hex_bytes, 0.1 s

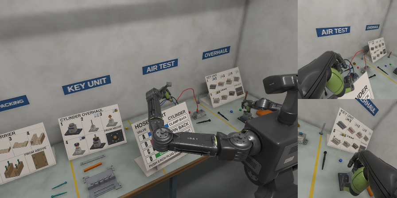R 690 909 1245, -11 96 27, -1 -27 96, 12, tips 17 28 106, 17 66 108, 6 44 74, -10 40 66, -22 39 59. L 115 662 1080, 63 73 26, 16 20 -97, 12, tips 17 -28 106, 17 -66 108, 7 -43 74, -10 -41 66, -22 -39 60. Base. Camera 1055, -2 52 85, 100 5 0

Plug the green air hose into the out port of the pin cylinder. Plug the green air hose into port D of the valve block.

800800800800800800DF6800800800800800800800800800800800800800800800800800800800800800E148008008008008008008008008008008008008008008007D769F823
